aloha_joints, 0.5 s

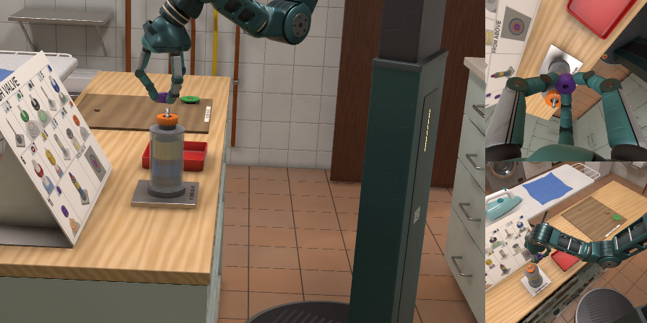R joints -71 22 98 -26 -88 -144, 272 417 203, 0 0 -100, -88 -48 0, 25, tips 0 -22 152, 18 10 153, -18 10 153. Torso joints 786. Base. Camera -610 1795 618, 43 -84 -32, -88 -46 4
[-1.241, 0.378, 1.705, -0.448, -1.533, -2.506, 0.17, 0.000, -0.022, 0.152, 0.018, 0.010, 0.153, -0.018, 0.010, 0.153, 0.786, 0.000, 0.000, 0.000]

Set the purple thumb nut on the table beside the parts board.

[-1.003, 0.205, 1.773, -0.469, -1.448, -2.438, 0.07, 0.000, -0.011, 0.147, -0.001, 0.001, 0.143, 0.001, 0.001, 0.143, 0.786, 0.000, 0.000, 0.000]
